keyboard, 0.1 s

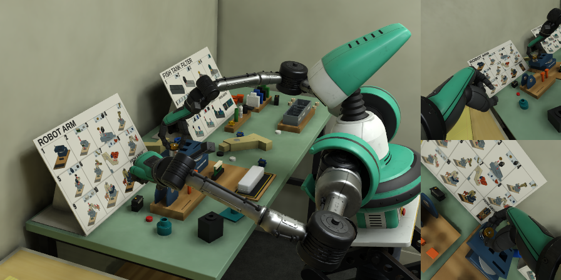R -102 779 1684, 1 100 1, -99 1 16, 25, tips 14 27 124, 24 67 125, 6 67 125, -9 42 57, -22 41 51. L -125 674 1246, -5 85 52, 66 42 -62, 9, tips 15 -30 124, 15 -64 125, 6 -43 74, -9 -40 66, -21 -39 60. Base. Camera 910, 1 41 91, 100 -2 0

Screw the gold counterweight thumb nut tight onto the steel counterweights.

R> q11 x1
